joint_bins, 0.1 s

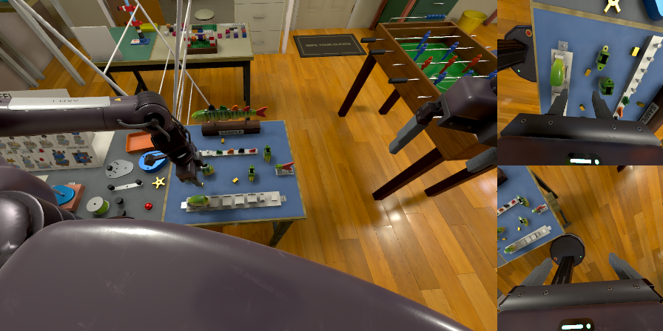R joints -17 139 44 121 -75 47 154, 386 -218 1229, 0 0 -100, 0 -100 0, 110. L joints 88 74 -111 122 -64 -10 70, 362 276 915, 5 -11 -99, 90 43 0, 46. Torso joints 804. Base. Head 18 59. Camera 117 21 1499, 49 16 -86, 30 -95 0

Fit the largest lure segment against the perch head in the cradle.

129 127 128 129 128 128 128 255 131 115 123 113 127 131 132 109 128 128 128 128 128 128
